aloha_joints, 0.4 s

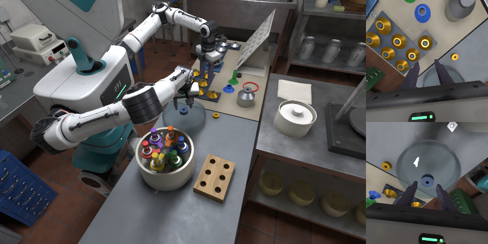R joints 113 -9 -110 86 126 -52 152, 337 194 965, -12 32 -94, -94 -34 0, 60. L joints 129 68 -123 106 105 -90 81, 418 371 1011, -1 0 -100, 74 -68 -1, 49. Torso joints 367. Base. Camera 537 -521 1654, -19 65 -73, 97 23 -4
[2.256, 1.182, -2.155, 1.844, 1.828, -1.572, 1.416, 0.38, 1.969, -0.161, -1.915, 1.500, 2.192, -0.906, 2.647, 0.47, 0.367, 0.000, 0.000, 0.000]

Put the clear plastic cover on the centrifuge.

[2.257, 1.182, -2.155, 1.844, 1.828, -1.572, 1.416, 0.38, 1.935, -0.172, -1.945, 1.502, 2.162, -0.870, 2.653, 0.47, 0.367, 0.000, 0.000, 0.000]
